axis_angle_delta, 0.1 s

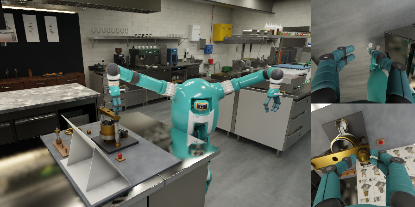R 402 -619 267, -1 0 -100, 93 37 0, 30, tips 0 -24 145, 12 24 147, -12 23 146. L 364 385 217, -1 0 -100, 27 -96 0, 40, tips 0 29 145, 12 -28 146, -12 -28 146. Base. Camera 1547 -525 658, -95 12 -30, 12 99 0

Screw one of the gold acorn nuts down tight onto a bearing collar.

right position: 0.0 0.0 0.0; rotation: 0.00 0.00 1.00 26.0; thumb: 0.0 0.0 0.0; index: 0.0 -0.1 0.0; middle: 0.0 0.0 0.0
left position: 0.0 0.0 0.0; gripper: 4.0; thumb: 0.0 0.0 0.0; index: 0.0 0.0 0.0; middle: 0.0 0.0 0.0
base: 0.0 0.0 0.0
